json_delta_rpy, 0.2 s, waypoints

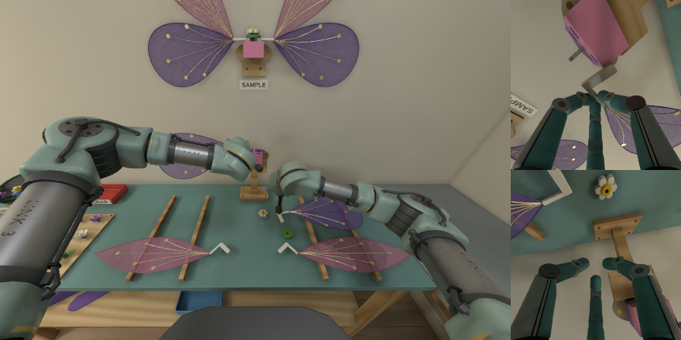R 642 -81 153, 71 10 -70, 39 77 50, 24, tips 0 -20 147, 17 10 147, -17 10 146. L 695 70 303, 95 11 -29, -30 13 -95, 1, tips 0 12 146, 4 -5 144, -5 -4 146. Base. Head 0 34. Camera 115 -1 596, 82 0 -57, 0 -100 0

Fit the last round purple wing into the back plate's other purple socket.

{"right": {"position": {"x": -5.3, "y": -9.6, "z": -12.9}, "rotation": {"roll": 3.5, "pitch": 10.3, "yaw": -6.2}, "thumb": {"thumb_x": 0.0, "thumb_y": -0.3, "thumb_z": -0.8}, "index": {"index_x": 0.4, "index_y": -0.2, "index_z": -0.5}, "middle": {"middle_x": -0.3, "middle_y": 0.1, "middle_z": 0.1}}, "left": {"position": {"x": 24.0, "y": -15.7, "z": 21.7}, "rotation": {"roll": 0.2, "pitch": -10.4, "yaw": -1.5}, "grip": 0.17, "thumb": {"thumb_x": 0.0, "thumb_y": -23.6, "thumb_z": -15.2}, "index": {"index_x": -24.5, "index_y": 16.5, "index_z": -21.6}, "middle": {"middle_x": 27.0, "middle_y": 17.1, "middle_z": -24.4}}, "base": {"forward": 0.1, "left": 0.1, "turn_left": 0.0}}
